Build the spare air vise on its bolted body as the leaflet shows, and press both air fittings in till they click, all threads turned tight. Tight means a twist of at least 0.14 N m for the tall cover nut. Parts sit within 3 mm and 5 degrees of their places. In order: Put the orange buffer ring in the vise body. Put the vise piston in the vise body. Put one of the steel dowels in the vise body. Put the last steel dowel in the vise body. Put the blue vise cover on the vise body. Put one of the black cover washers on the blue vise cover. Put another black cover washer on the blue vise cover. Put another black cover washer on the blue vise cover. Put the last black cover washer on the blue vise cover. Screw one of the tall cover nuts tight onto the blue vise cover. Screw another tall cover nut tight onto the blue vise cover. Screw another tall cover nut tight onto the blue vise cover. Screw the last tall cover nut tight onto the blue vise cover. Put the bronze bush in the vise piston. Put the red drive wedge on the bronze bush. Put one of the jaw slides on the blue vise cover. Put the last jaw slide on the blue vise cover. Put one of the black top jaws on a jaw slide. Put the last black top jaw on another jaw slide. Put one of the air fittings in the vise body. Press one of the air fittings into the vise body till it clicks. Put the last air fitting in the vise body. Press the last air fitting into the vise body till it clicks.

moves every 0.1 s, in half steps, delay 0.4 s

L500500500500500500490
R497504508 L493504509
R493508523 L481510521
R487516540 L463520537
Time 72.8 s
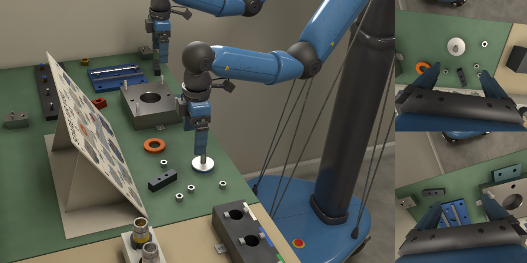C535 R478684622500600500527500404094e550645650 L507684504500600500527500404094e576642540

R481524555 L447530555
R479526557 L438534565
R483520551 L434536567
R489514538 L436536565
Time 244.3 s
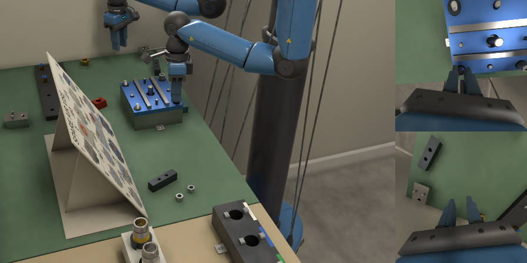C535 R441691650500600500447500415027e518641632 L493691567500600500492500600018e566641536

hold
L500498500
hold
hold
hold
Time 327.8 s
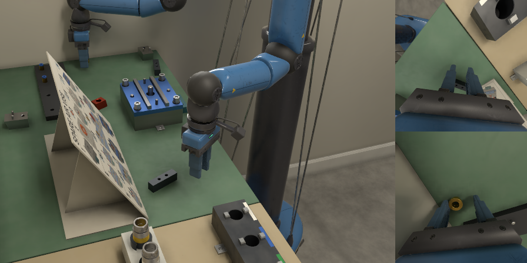C535 R408708650500600500515500401049e487638638 L510691483500600500448500415027e563641542

hold
hold
hold
hold
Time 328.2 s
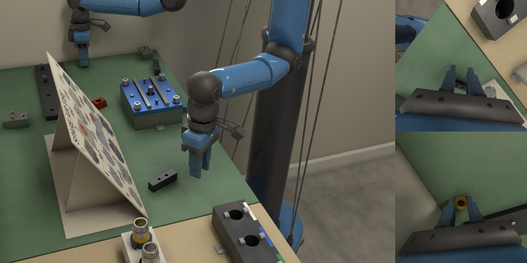C535 R408708650500600500515500401030e487638638 L510691483500600500448500415027e563641542

R505478495
R512458486
R532450466500498500500
R551450445500494500500
R562452433500494500500
R565456429500494498500 L502498500
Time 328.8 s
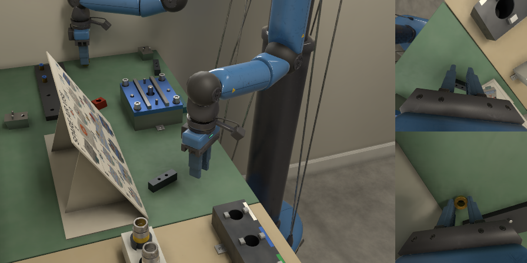C535 R409705649500600500515500401030e488638637 L510691483500600500448500415027e563641542

R567458429498494498500
R565458429498494498500
R565460429500494498500
R567462429500494498500
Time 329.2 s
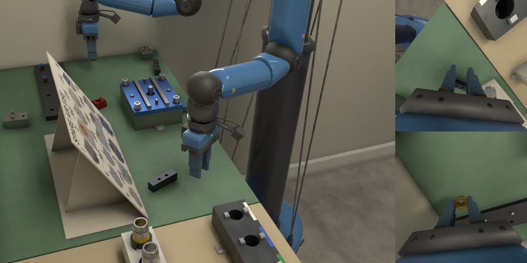C535 R420694637499600501519501402030e499641635 L510691483500600500448500415027e563641542

R569466426498494500500
R569472424498494500500
R571480424498494498500
R570486422498492498500
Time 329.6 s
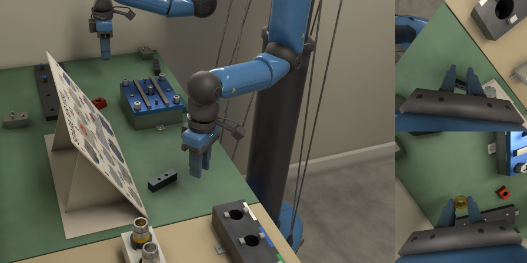C535 R435685621500600501524501403030e511641634 L510691483500600500448500415027e563641542

R570492422500492498500
R572496422500494498500
R571498424498494498500 L500500500
R565502427498494498500
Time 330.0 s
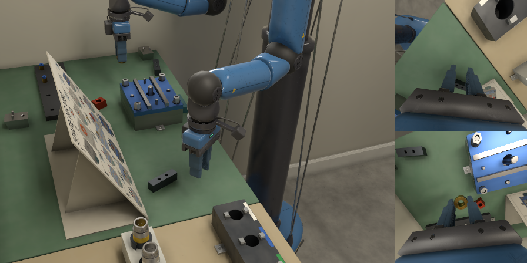C535 R450679604499600500528501404030e519641638 L510691483500600500448500415027e563641542

R554508438498494498500
R542514454
R525520473
R509520489
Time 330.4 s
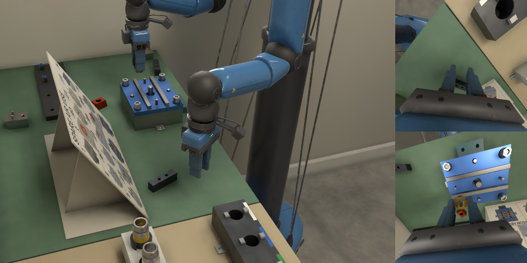C535 R465678587499600501533501406030e519640643 L510691483500600500448500415027e563641542

R502512498
R500504500
hold
hold
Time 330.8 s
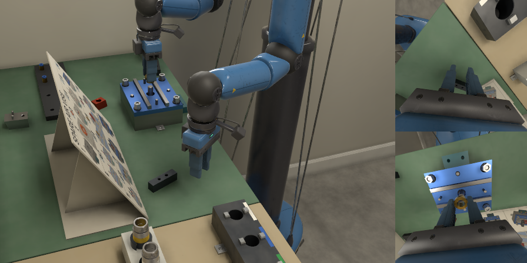C535 R473682579500600500535500406030e516640644 L510691483500600500448500415027e563641542

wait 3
R500504500
R500508500
R500508500
R500508500
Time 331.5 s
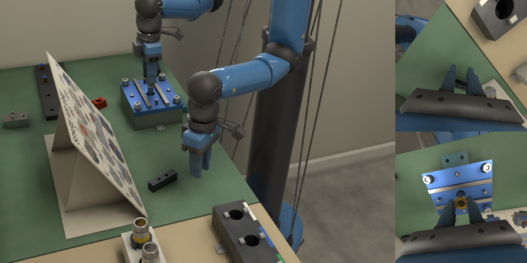C535 R473683579500600500535500406030e516640644 L510691483500600500448500415027e563641542

R500510500
R500510500
R500510500
R500510500
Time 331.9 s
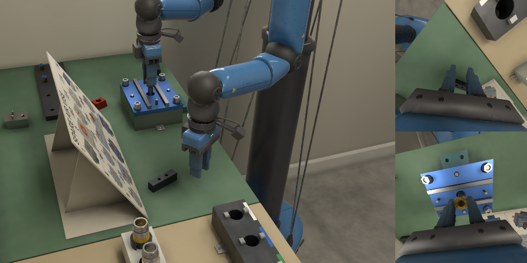C535 R473684579500600500535500406030e516640644 L510691483500600500448500415027e563641542

R502510500
R502510500
R500510500
R500510500
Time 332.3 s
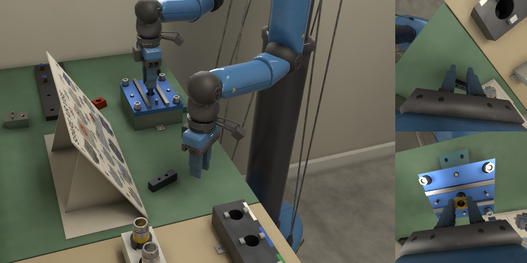C535 R473687579500600500535500406030e516640645 L510691483500600500448500415027e563641542

R500510500
R500510500
R500508500
R500508500
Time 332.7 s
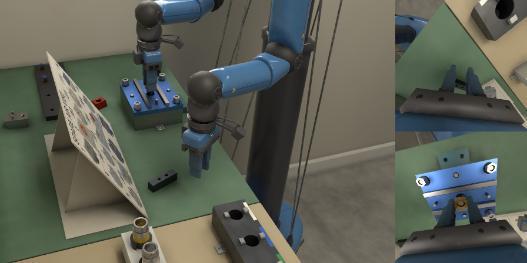C535 R473689579500600500535500406030e516640645 L510691483500600500448500415027e563641542

R500510500
R502510500
R500510500
R500510500
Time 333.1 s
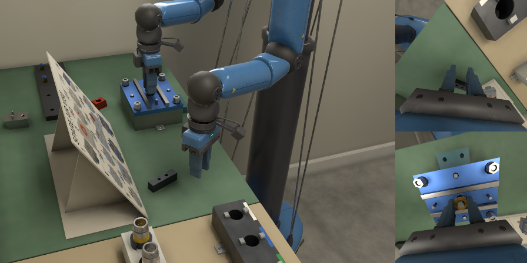C535 R473692579500600500535500406030e517640645 L510691483500600500448500415027e563641542

hold
hold
R500502500500500500510
hold
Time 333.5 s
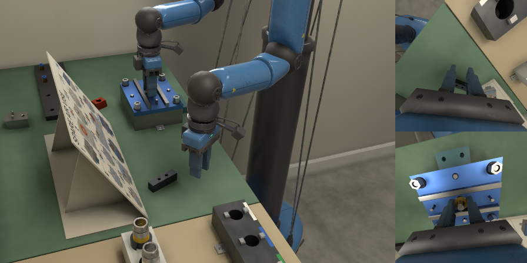C535 R473694579500600500535500406030e517640645 L510691483500600500448500415027e563641542

hold
hold
R500500500
hold
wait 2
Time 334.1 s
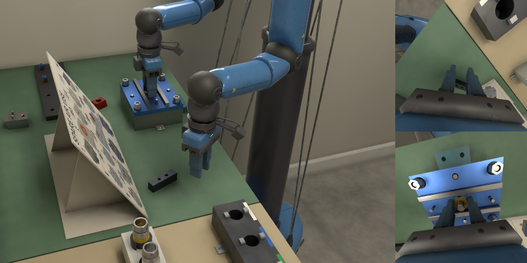C535 R473694579500600500535500406039e517640645 L510691483500600500448500415027e563641542

R502478500
R498456500500502500520
R484436502500512500500
R466428504500524500500
R443452508500544500500
